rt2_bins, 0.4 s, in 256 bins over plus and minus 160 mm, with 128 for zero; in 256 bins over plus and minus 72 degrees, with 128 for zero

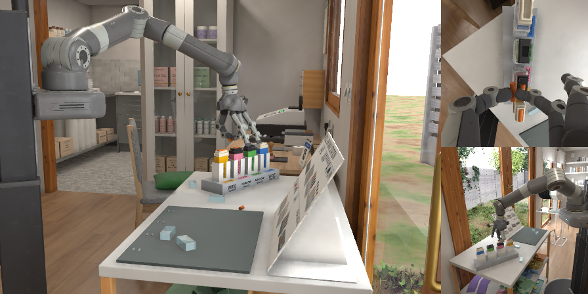R 658 39 181, 8 -3 -100, 37 -93 6, 5, tips 0 -17 158, 30 100 174, 0 11 160, -30 100 174. Base. Camera -69 -1455 438, 41 90 -17, 91 -41 1

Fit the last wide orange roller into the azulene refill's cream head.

0 193 144 130 130 127 124 255 128 128 128 128 128 128 128 128 128 128 128 128 128 128 128
